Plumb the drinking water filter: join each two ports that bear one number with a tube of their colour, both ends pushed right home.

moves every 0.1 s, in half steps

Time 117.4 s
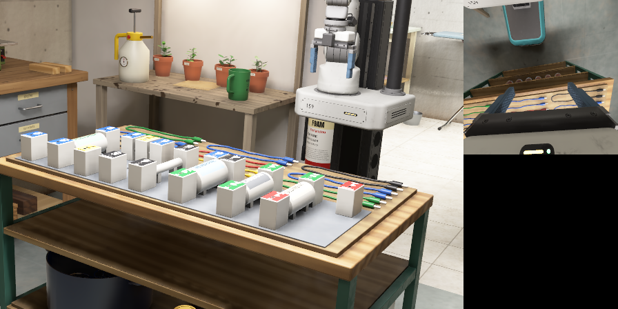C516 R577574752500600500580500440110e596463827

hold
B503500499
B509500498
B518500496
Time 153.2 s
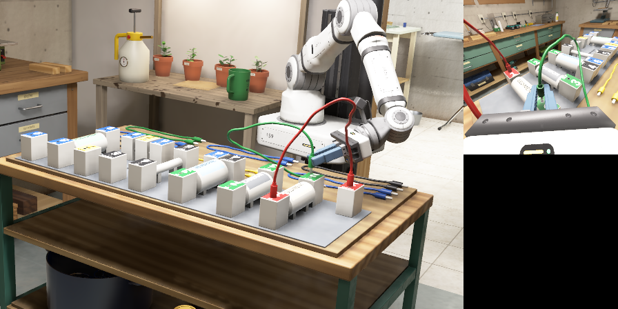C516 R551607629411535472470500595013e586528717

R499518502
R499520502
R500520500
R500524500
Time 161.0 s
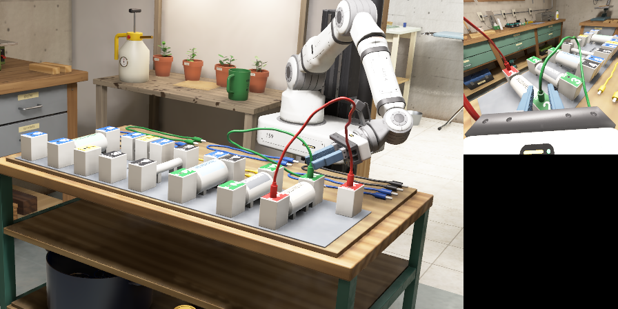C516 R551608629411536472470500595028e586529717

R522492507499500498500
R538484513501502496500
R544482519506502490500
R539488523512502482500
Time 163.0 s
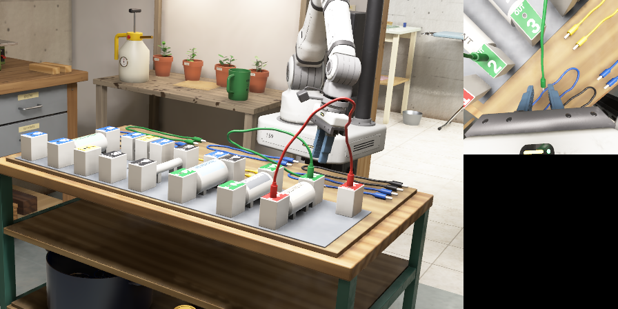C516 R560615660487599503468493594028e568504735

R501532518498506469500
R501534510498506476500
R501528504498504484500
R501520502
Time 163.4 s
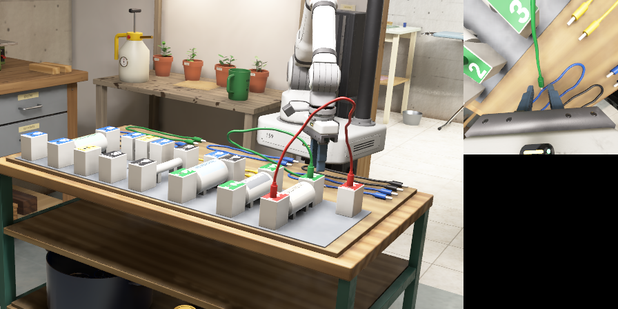C516 R560621662502600502471499596028e563504735

R501510502499500498500
hold
hold
hold
R500508500
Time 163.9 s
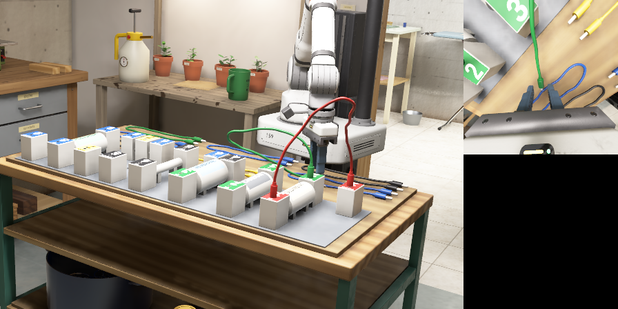C516 R560622663503600502471499596028e562505734

R500518500
R501534502498500501500
R501544502
R501538502
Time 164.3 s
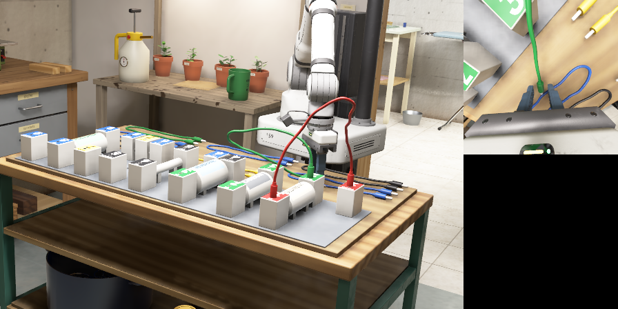C516 R561629663503600501471500596028e562507731

R500522500
hold
hold
R500500500500500500472
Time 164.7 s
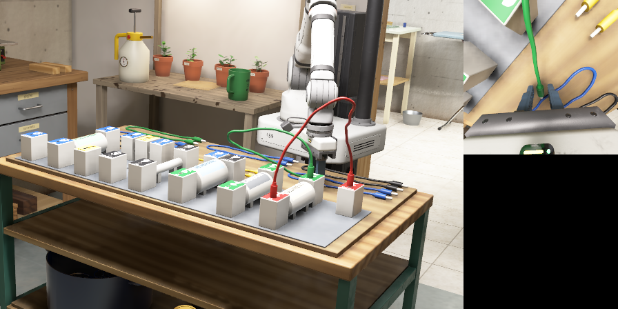C516 R561632663503600501471500596028e562509730

hold
hold
hold
hold
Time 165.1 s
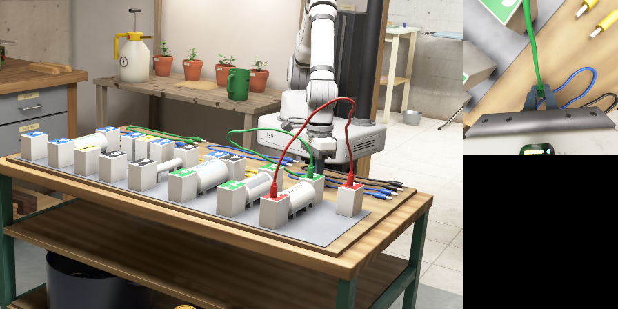C516 R561632663503600501471500596013e562509730

hold
R500498500
R500494500
R500484500498498501500
R498466501497496503500
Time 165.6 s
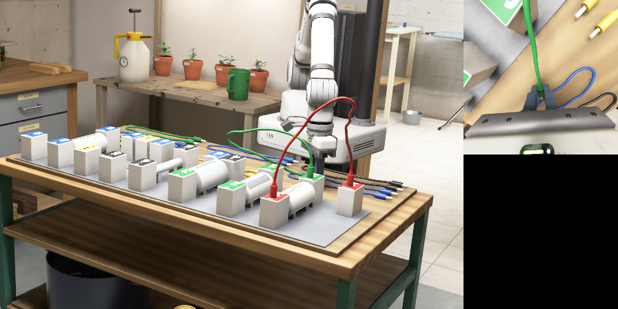C516 R560630663502600501470500595013e562508731

R494450500491492504500
R485440498484486510500
R475440498479482514500
R462442498475480517500
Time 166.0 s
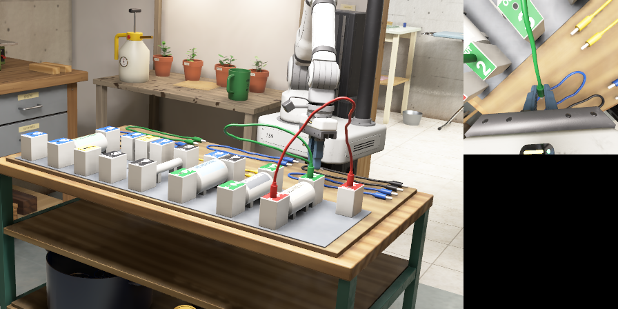C516 R557619662496599490461508592013e563500740

R449446495474478519500
R441450489474478519500
R436454484474480519500
R430460477474480519500
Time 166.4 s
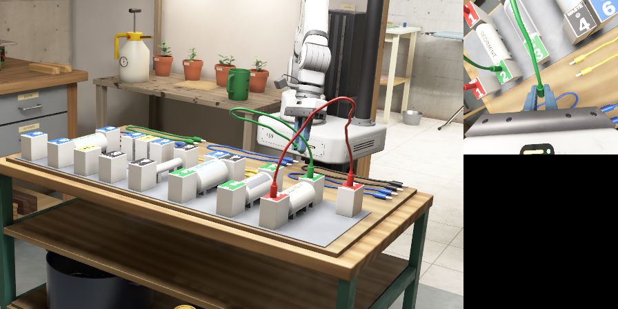C516 R547609660488595472447518583013e560494750

R426464470473480522500
R428470461475478521500
R430472454476476521500
R432476447476476521500
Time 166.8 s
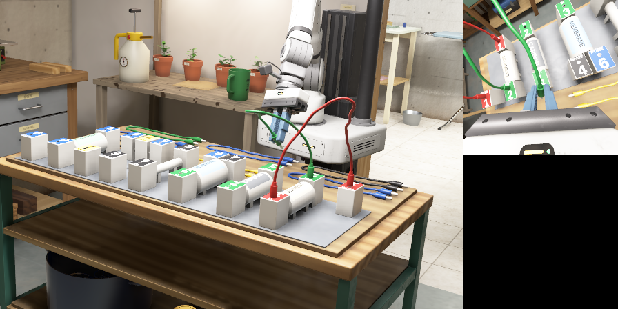C516 R530601652480584450430523567013e556493752

R437480442476476521500
R442484437478476520500
R445486434478474520500
R451490430478472520500
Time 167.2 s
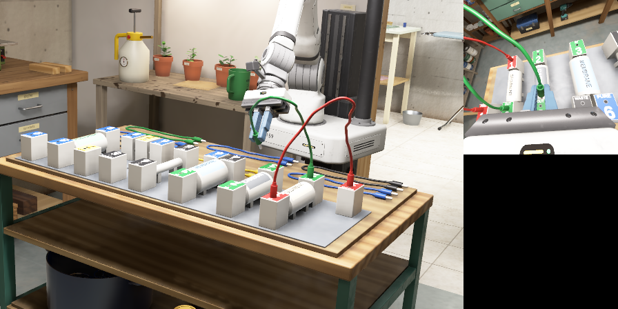C516 R518598639480572434415522549013e550497747

R455492429480472518500
R460494428480472518500
R465496429480470518500
R469500430480470518500
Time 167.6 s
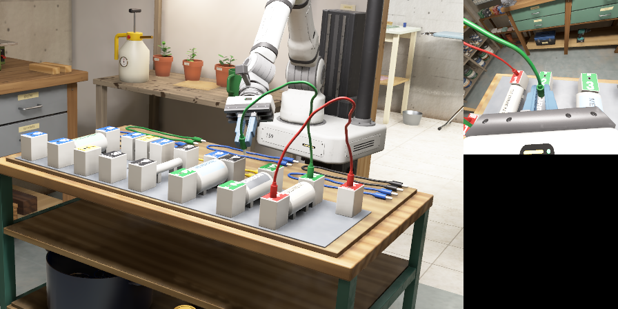C516 R511597625486561422406516529013e543504738

R473506430482472517500
R478512433484472517500
R482520441484472517500
R488528456487476512500
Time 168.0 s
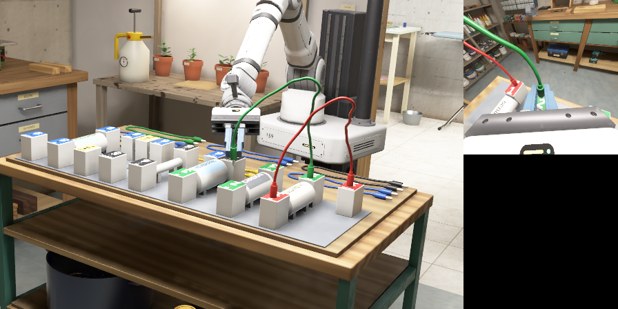C516 R506600609499548412400505504013e536516729

R494534470492482508500
R498526486
R499514496499496502500
hold
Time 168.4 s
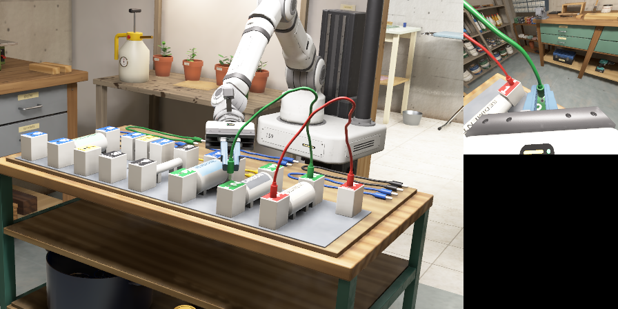C516 R505606605505545411400501495013e532522725

R501502502500500500500
hold
R502500499
hold
hold
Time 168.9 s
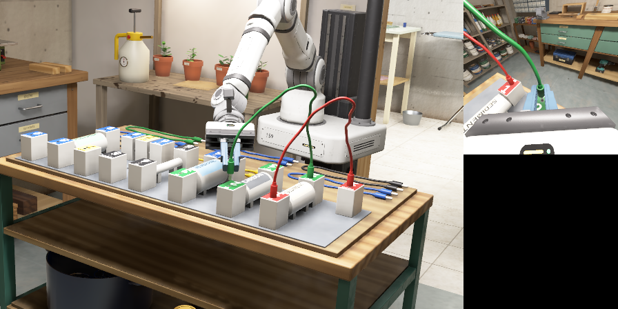C516 R505606605505545411400501495013e532523725

hold
R500506500498500501500
R500512500496500501500
R501518498
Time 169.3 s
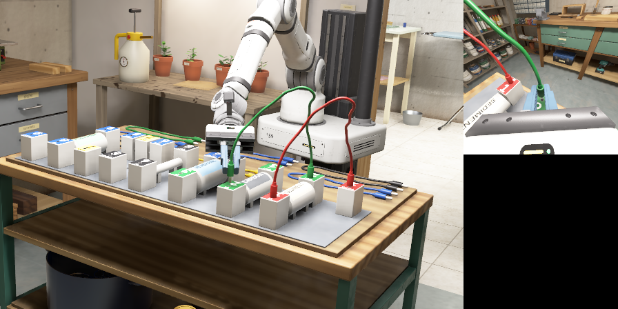C516 R505608605504543410400501495013e532524724

R502518499
R500520500
R500522500
R500528500504500501500
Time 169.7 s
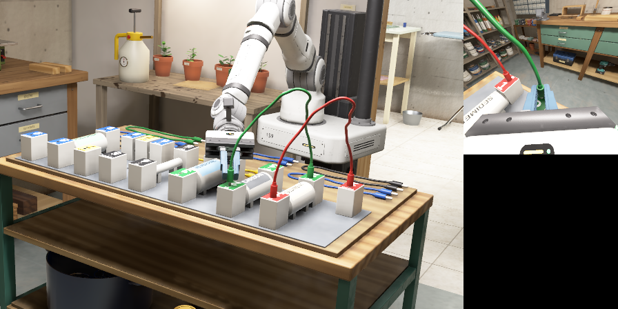C516 R505611605504542409400500495013e531526723

R501538502508500500500
R501542502510500499500
R501548502512500499500
R501550502
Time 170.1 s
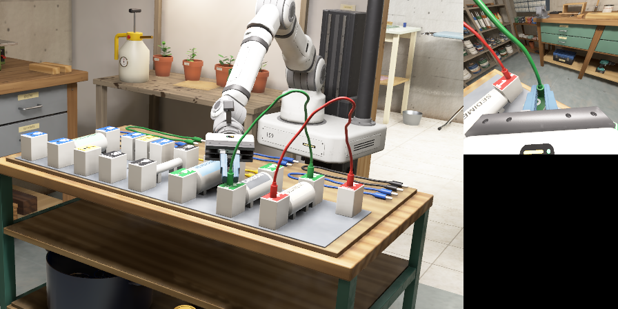C516 R505613605504544410400500495013e531527722

R501546502
R501520502504502501500
R501502502500502500500
R501498502500500500500
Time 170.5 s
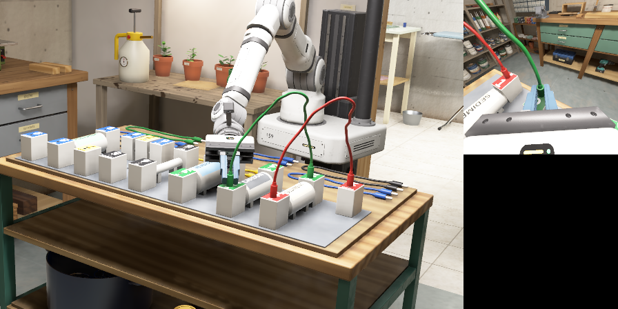C516 R505613605504543410400500496013e531527722

R500498500500500500500
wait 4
R502496499
hold
hold
R502496499500500500515
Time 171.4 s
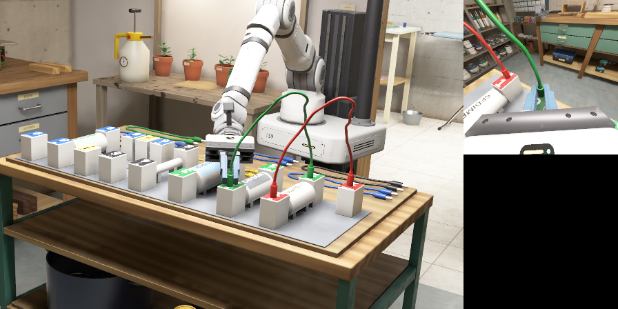C516 R505613605504544410400500496013e531527722

R501496502
R500496506
R500496515
R502488532502500499500
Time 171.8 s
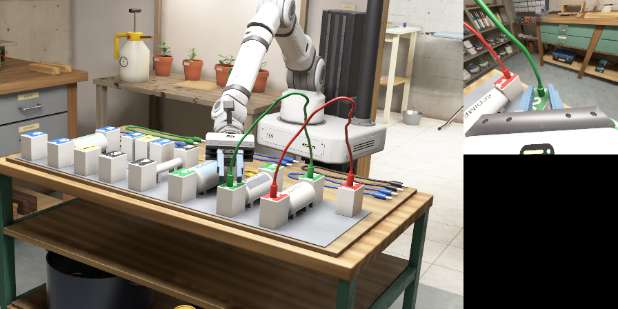C516 R505612606504544410400500496028e532525723

R507480552505502497500
R521478563514504492500
R538484566524508490500
R559490565531510492500
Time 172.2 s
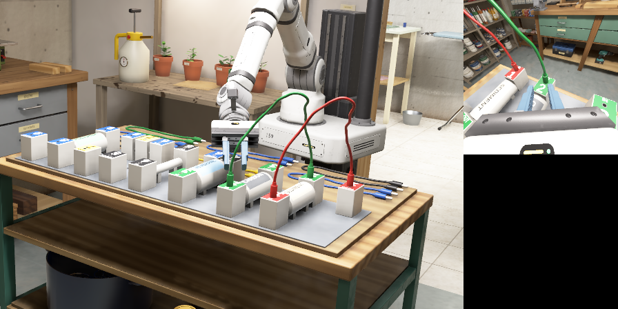C516 R509608618503552415400505499028e535514731

R573492566533514493500
R581494564532516496500
R588494560531516500500
R590494553524518506500
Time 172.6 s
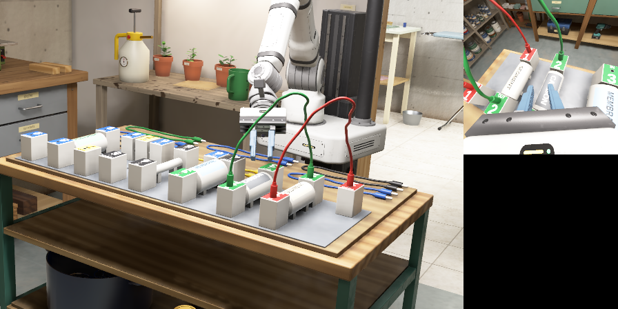C516 R523607630498568427401507510028e547502739

R593494548519518509500
R598496542511516512500
R599492532504514514500
R602490519494514516500
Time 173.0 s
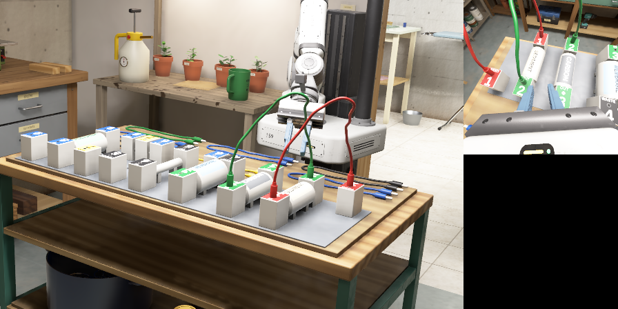C516 R545605640482575437403496523028e561496745

R605488506486512516500
R602488486479510514500
R595488467471508510500
R580494450466508505500
